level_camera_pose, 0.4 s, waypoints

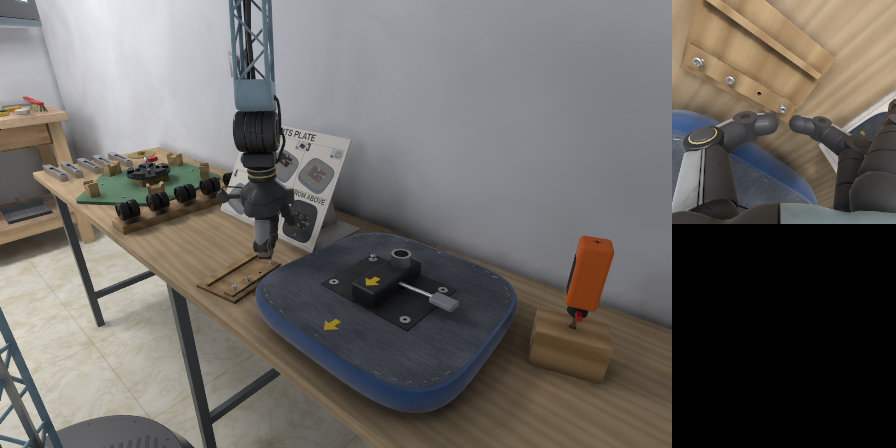R -160 455 832, 0 100 3, 6 -3 100, 12, tips 0 -19 158, 30 125 157, 0 17 160, -30 125 157. Base. Camera 1288, -1 43 91, 100 2 0
R460614458500600503506497600012t500500500i500500500m500500500r500500500 B500500500

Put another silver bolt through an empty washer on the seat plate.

R460621458500600503506497600013
